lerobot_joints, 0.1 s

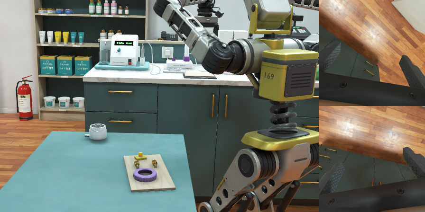R joints -1 120 35 120 -47 99 -136, 284 -288 340, 0 0 -100, 0 100 0, 110. L joints 127 19 -97 87 -55 97 -112, 403 40 341, 0 0 -100, 0 100 0, 110. Torso joints 357. Base. Camera -1020 1018 493, 85 -46 -25, -47 -88 3
{"right_j1.pos": -0.8, "right_j2.pos": 120.4, "right_j3.pos": 34.5, "right_j4.pos": 120.3, "right_j5.pos": -46.6, "right_j6.pos": 99.0, "right_j7.pos": -136.2, "right_grip.pos": 100, "left_j1.pos": 127.4, "left_j2.pos": 18.6, "left_j3.pos": -97.3, "left_j4.pos": 86.7, "left_j5.pos": -54.9, "left_j6.pos": 97.0, "left_j7.pos": -111.9, "left_grip.pos": 100, "t1.pos": 356.5, "forward.pos": 0.0, "left.pos": 0.0, "turn_left.pos": 0.0}

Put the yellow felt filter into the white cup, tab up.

{"right_j1.pos": -0.3, "right_j2.pos": 120.2, "right_j3.pos": 34.6, "right_j4.pos": 120.7, "right_j5.pos": -46.6, "right_j6.pos": 99.2, "right_j7.pos": -135.9, "right_grip.pos": 100, "left_j1.pos": 127.7, "left_j2.pos": 18.7, "left_j3.pos": -97.2, "left_j4.pos": 87.2, "left_j5.pos": -54.8, "left_j6.pos": 97.0, "left_j7.pos": -111.6, "left_grip.pos": 100, "t1.pos": 356.5, "forward.pos": 15.1, "left.pos": 0.0, "turn_left.pos": 0.0}
